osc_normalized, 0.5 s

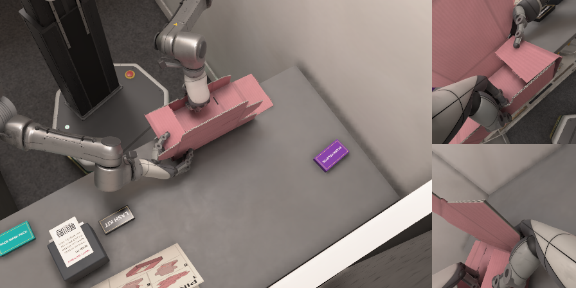R 558 -96 921, -26 94 -23, 89 15 -43, 66, tips 11 7 134, 25 88 136, 6 91 135, -11 92 132. L 464 48 885, -30 10 -95, -88 37 31, 0, tips 17 -40 134, 26 -55 134, 7 -54 132, -11 -51 130. Base. Camera 951 -451 2170, -23 32 -92, 74 68 5

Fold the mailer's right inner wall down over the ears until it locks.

[-0.033, 0.058, 0.001, -0.006, -0.014, -0.179, 0.45, 0.002, 0.041, -0.007, -0.003, -0.051, -0.010, 0.001, -0.055, -0.002, 0.000, -0.029, 0.000, -0.002, -0.002, 0.001, 0.000, 0.000, 0.000, 0.99, 0.000, 0.000, 0.000, 0.002, -0.017, 0.016, -0.001, -0.004, 0.005, 0.000, 0.000, 0.000, 0.000, 0.000, 0.000]
